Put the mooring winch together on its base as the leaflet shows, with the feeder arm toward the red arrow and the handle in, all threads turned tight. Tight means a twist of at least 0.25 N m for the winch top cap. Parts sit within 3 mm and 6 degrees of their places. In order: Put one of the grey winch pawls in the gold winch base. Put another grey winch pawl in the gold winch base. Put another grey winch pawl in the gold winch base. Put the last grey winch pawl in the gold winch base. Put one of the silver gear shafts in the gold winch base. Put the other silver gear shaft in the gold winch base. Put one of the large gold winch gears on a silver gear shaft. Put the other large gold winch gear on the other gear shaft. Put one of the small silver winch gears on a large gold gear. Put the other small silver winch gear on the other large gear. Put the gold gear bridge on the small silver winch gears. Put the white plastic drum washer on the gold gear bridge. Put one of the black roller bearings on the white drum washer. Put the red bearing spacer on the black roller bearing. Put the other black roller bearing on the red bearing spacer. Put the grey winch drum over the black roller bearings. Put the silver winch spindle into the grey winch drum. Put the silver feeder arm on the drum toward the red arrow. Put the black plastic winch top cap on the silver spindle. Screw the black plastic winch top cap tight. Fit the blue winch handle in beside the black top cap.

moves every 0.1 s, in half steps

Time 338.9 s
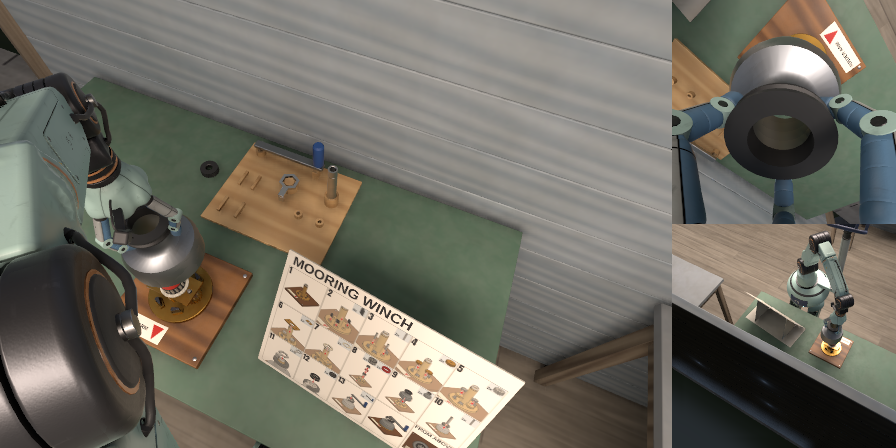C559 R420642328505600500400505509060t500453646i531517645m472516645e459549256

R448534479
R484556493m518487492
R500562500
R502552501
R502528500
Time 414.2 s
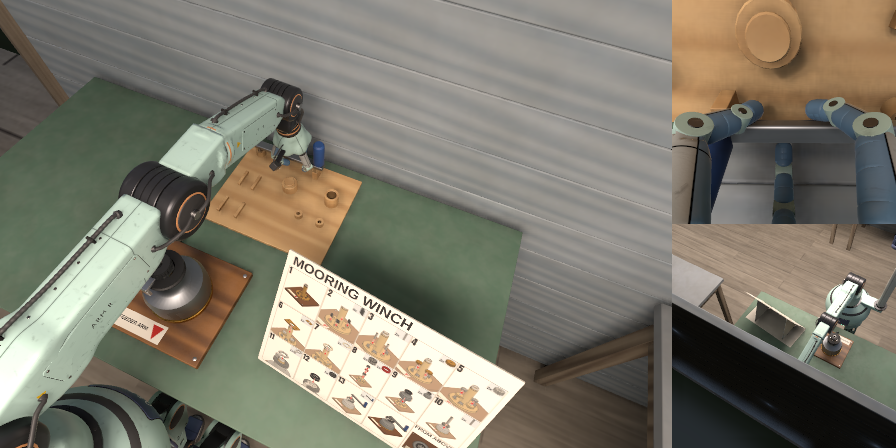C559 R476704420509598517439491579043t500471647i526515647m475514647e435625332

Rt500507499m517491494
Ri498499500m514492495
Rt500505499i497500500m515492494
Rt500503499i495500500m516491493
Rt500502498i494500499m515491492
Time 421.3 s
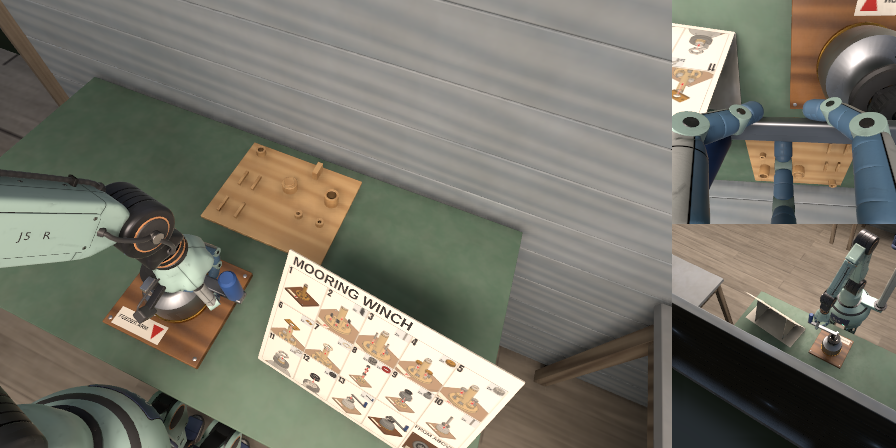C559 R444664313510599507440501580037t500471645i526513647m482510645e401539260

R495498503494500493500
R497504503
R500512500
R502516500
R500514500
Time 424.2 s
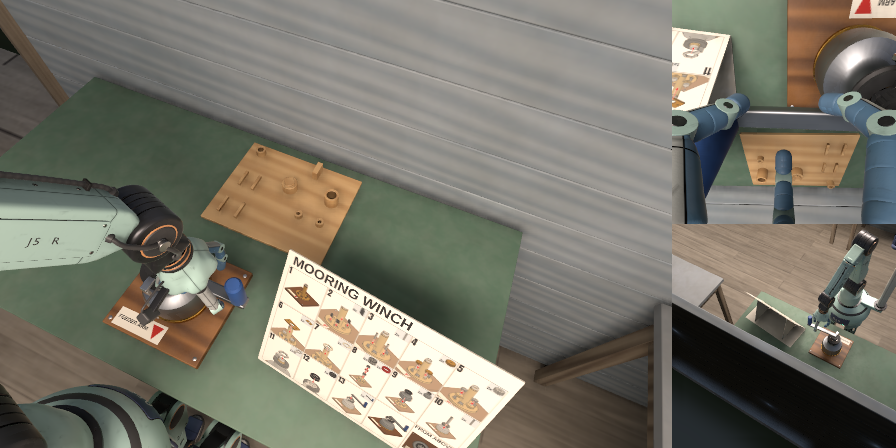C559 R444663313506600508440497580070t500457647i538522647m463521647e401539260

R481428508
R470426511
R470438511
R478452509
R489474505
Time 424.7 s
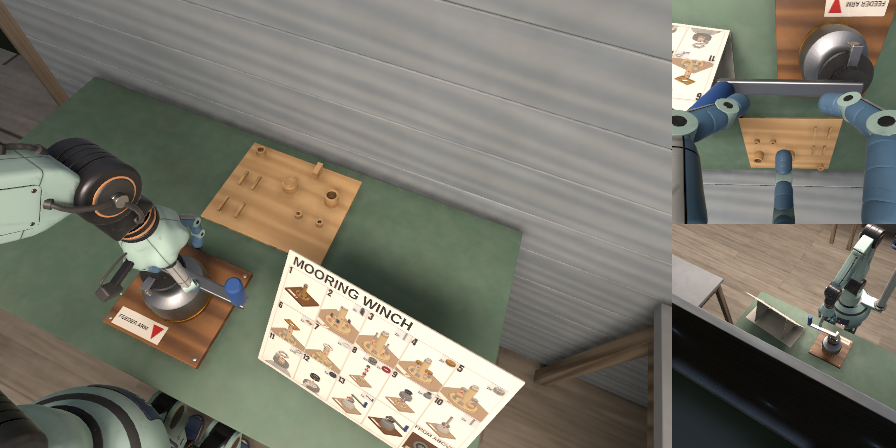C559 R437645315506600508440498580070t500457647i538522647m463521647e393538247

hold
hold
hold
R502480518
R506458536
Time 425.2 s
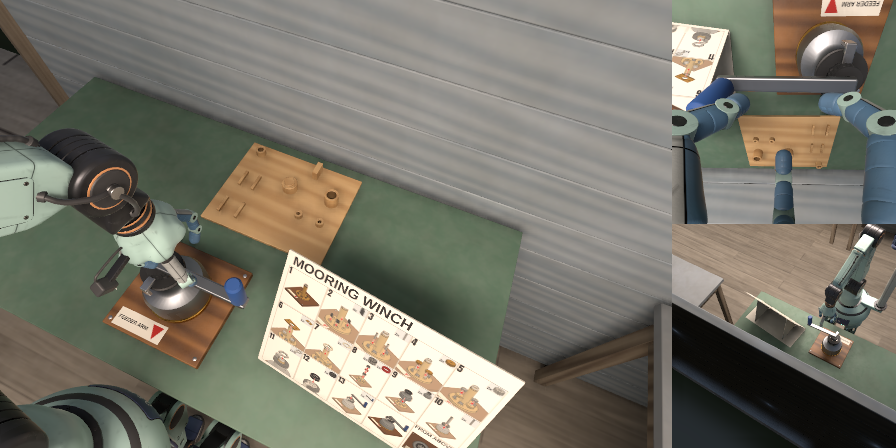C559 R437643317506600507440497580070t500457647i538522647m463521647e393538247

R511448545
R511446547
R508448541
R505460532
R502478518
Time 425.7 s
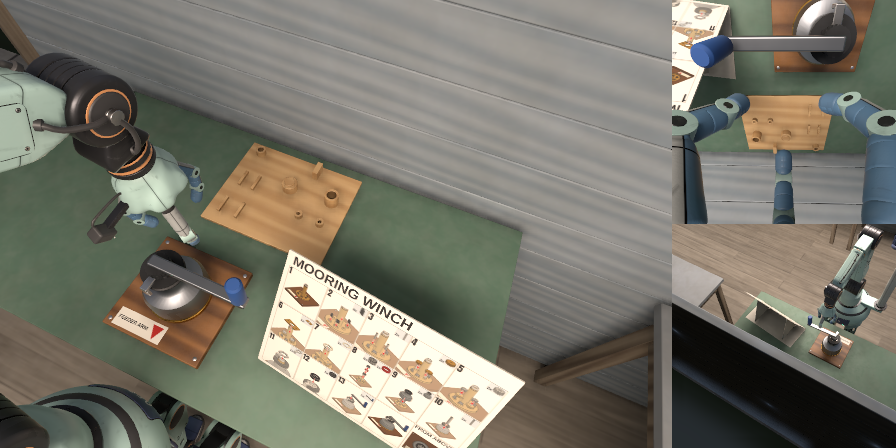C559 R439629328506600507440498580070t500457647i538522647m463521647e396538251

R501494506
hold
R500500500
hold
hold
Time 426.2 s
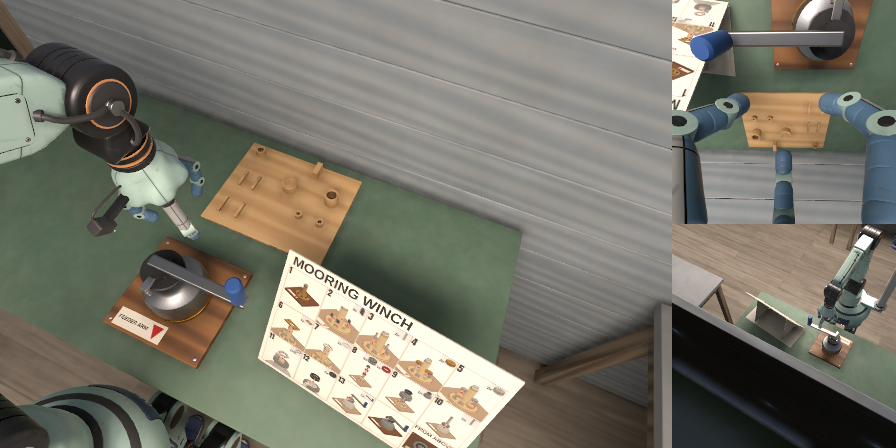C559 R440628329506600507440497580070t500457647i538522647m463521647e396538252

hold
hold
hold
hold
hold
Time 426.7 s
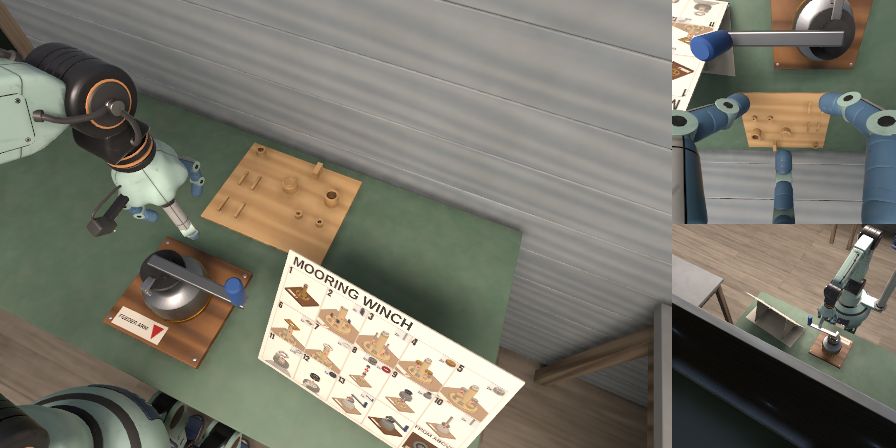C559 R440628329506600507440497580070t500457647i538522647m463521647e396538252

done
